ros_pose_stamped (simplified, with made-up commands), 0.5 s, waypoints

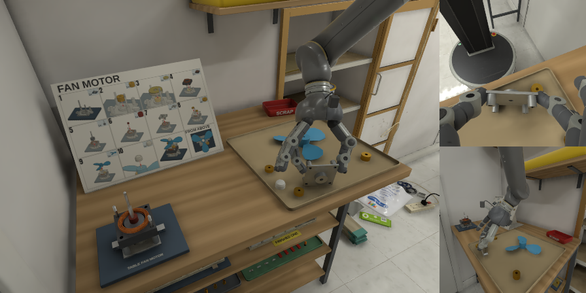R 507 37 73, -56 28 -78, 43 90 2, 72, tips 0 -50 176, 30 100 173, 0 45 178, -30 100 173. Base. Camera 117 463 488, 78 -32 -55, -41 -91 -5
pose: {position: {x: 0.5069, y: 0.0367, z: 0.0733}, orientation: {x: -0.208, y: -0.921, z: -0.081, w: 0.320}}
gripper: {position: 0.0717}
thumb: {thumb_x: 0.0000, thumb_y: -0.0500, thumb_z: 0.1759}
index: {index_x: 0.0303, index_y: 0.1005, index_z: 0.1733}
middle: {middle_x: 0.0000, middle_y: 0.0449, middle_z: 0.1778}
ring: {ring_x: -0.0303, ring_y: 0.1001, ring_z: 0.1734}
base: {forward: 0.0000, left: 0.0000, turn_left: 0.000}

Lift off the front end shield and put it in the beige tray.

pose: {position: {x: 0.5220, y: 0.0300, z: 0.0716}, orientation: {x: -0.203, y: -0.895, z: -0.095, w: 0.385}}
gripper: {position: 0.0567}
thumb: {thumb_x: 0.0000, thumb_y: -0.0447, thumb_z: 0.1757}
index: {index_x: 0.0303, index_y: 0.1001, index_z: 0.1735}
middle: {middle_x: 0.0000, middle_y: 0.0369, middle_z: 0.1769}
base: {forward: 0.0002, left: 0.0000, turn_left: 0.000}
